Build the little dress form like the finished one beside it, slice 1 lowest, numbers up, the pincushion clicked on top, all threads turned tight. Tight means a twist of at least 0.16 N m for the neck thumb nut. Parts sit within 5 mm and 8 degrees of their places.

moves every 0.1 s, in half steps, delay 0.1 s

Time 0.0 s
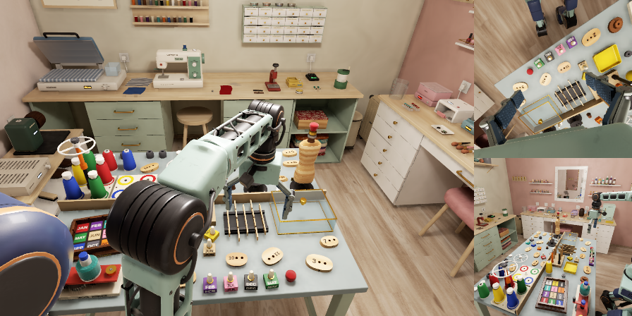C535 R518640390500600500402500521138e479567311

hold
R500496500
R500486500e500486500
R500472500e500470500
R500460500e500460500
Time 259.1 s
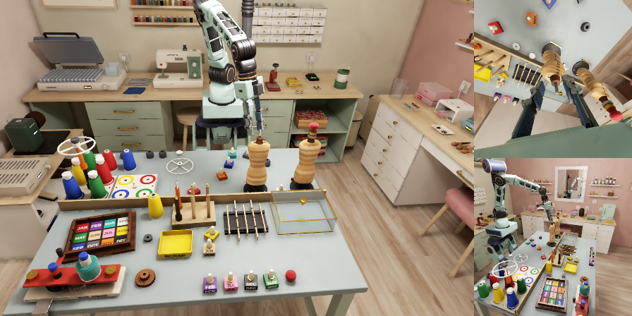C535 R520630492519596481569501573044e472541583

R429560496502530501500
R442576483502530501500
R450586474500528500500
R455590470500526500500
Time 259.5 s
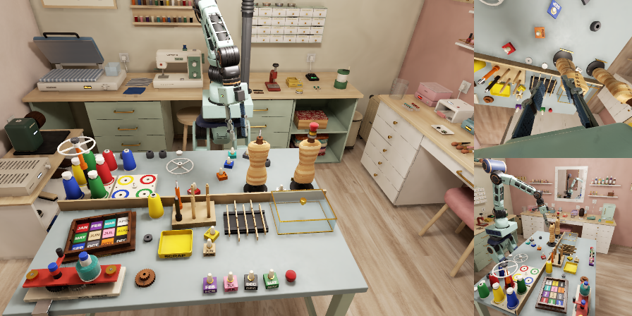C535 R505641492514597478583500556044e470540585

R461588469500526500500
R462590467500526500500e487534445
R465588466499524502500e490536444
R466588464499524502500
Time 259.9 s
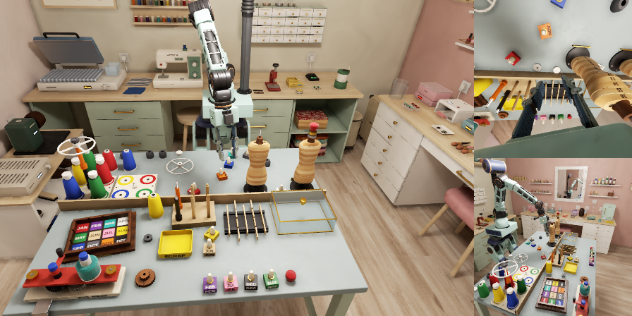C535 R496661485510597476592500538044e467547574

R467590463499524502500
R467588463497524501500
R472574469497520501500
R479556477497514501500
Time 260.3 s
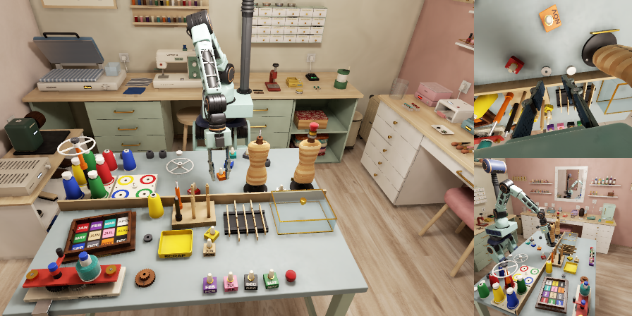C535 R488680478505597475598500521044e467557561

R488534485499510502500
R493514493
hold
hold
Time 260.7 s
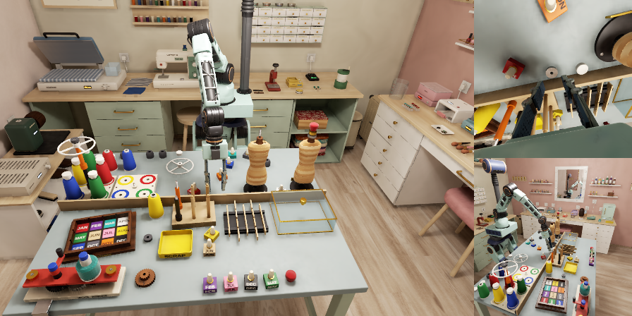C535 R485689474503597474599501513044e468562556

hold
R503518499
R502538501
R500544500501500498500
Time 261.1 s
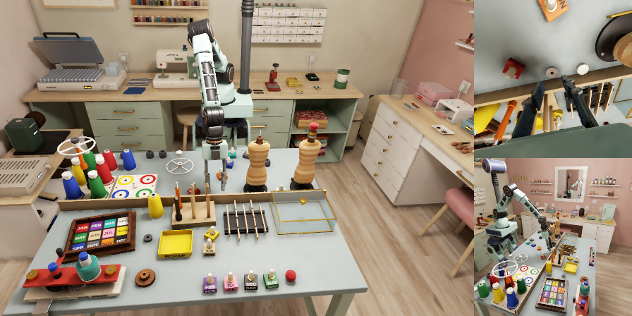C535 R485690474503596474599501514044e469562555

R500542500
R500530500
R502520501
hold
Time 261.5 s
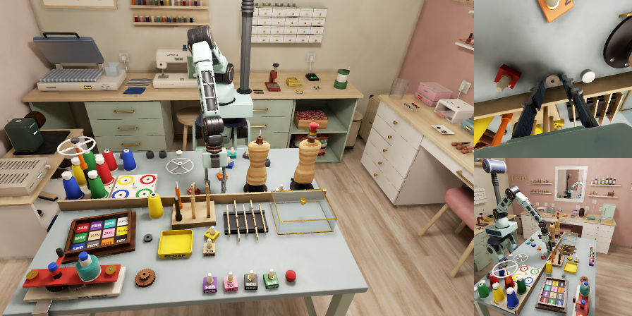C535 R485699474503597474599500514044e469567551

hold
hold
R500500500500500500483
hold
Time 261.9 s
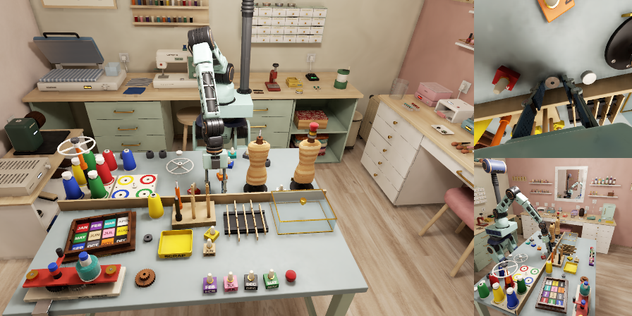C535 R485700474503597474599500514043e469567550

hold
hold
hold
hold
R500496500500500500490
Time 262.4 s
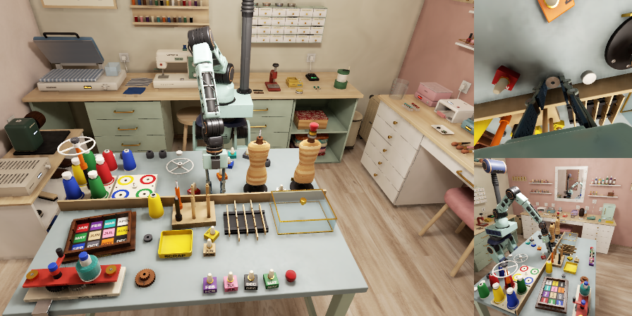C535 R485700474504597474599500514033e469567550

R500474500
R503448502
R516420505
R527406510
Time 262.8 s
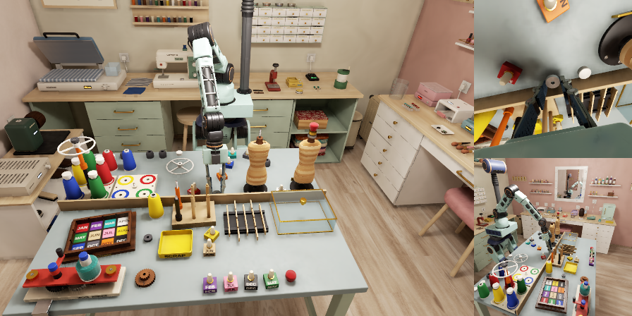C535 R486692475504597474599500513033e469564553

R535400512500502500500
R535402515
R539400513500502500500e514458549
R536402513
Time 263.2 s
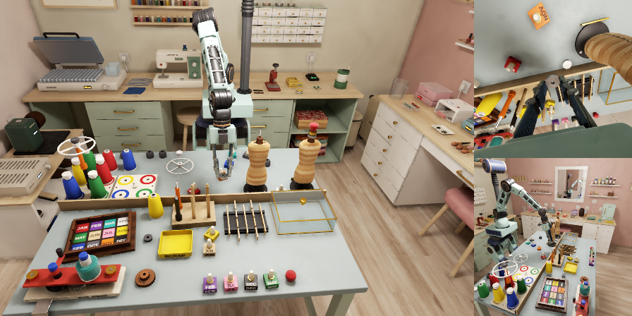C535 R493670477503596473599500512033e473553564

R535404512
R538400512500502500500
R541400514
R541406514503502499500
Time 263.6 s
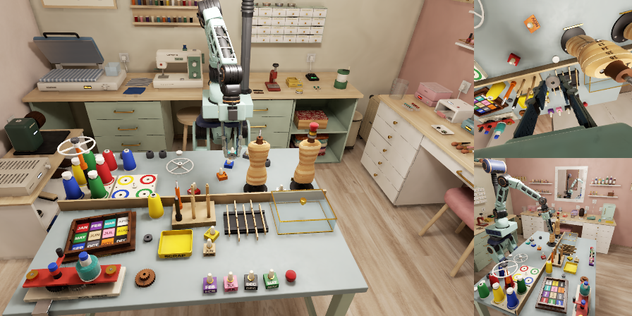C535 R502648480502596473599500511033e476545574

R544408513
R549406516500502500500
R556412520
R562424522500502500500
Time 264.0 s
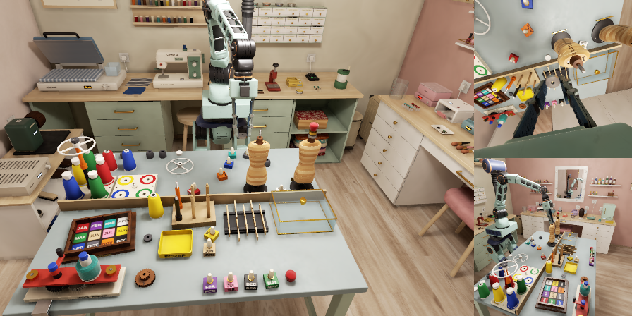C535 R512628484502596474600500509033e481540582

R565454521
R565482521500502500500
R545508514
R522522507
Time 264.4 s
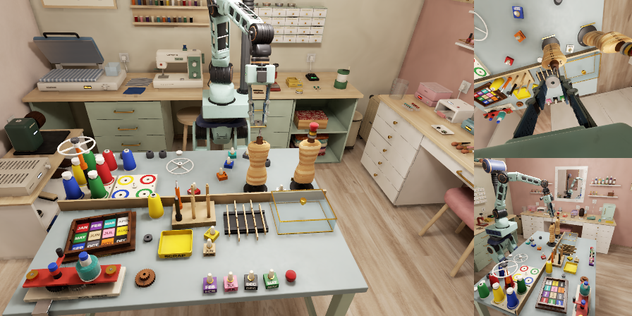C535 R526619488502596473600501508033e486539585

R504518500
hold
R499500502
hold
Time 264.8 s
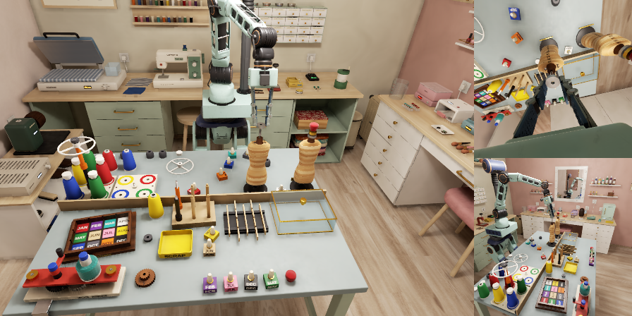C535 R527622489502596473600500508033e487539585

R498502499
R498506499
R497512501
R499516502
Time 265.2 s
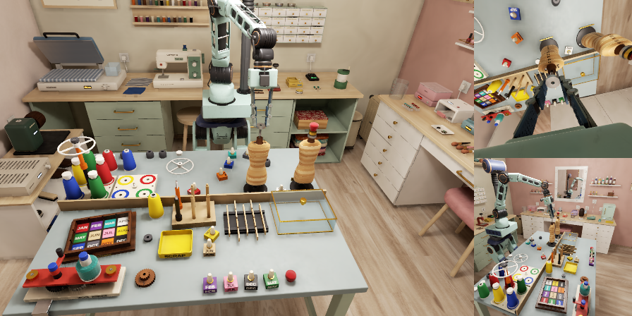C535 R527623489502596474600500508033e487539585

R500516500
R500520500
R500524500
R499524502
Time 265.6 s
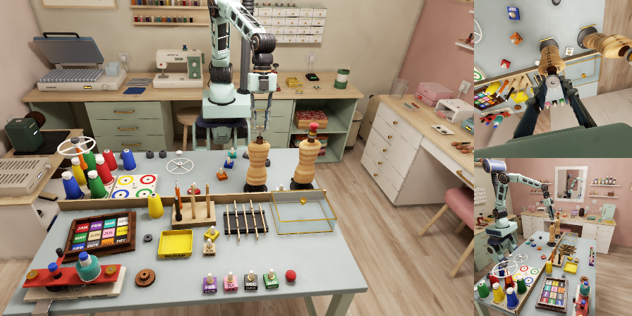C535 R527627489502596473600500508033e487539584

R499522502
R499518502
R499512502
R500506500
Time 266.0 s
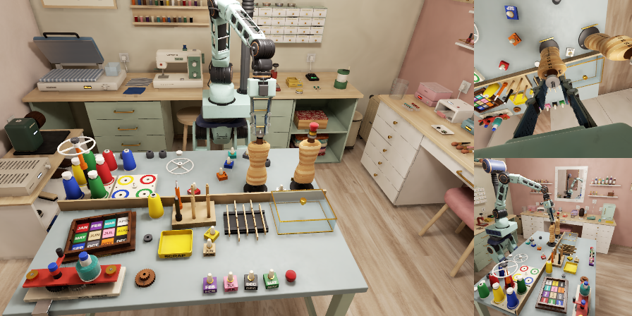C535 R527632489502596473600500508033e487540583

hold
R501504498
R502506497
hold
R503506495
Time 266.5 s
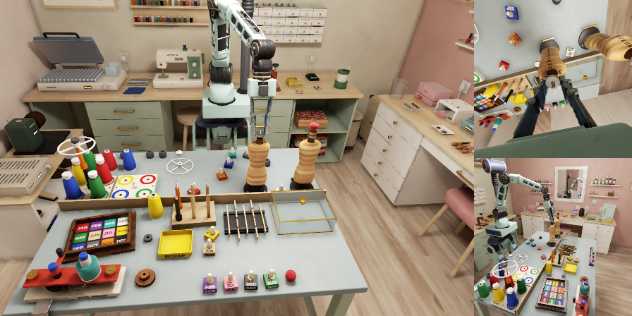C535 R527632489502596473600500508033e487540583

R501504498
R500500500
hold
hold
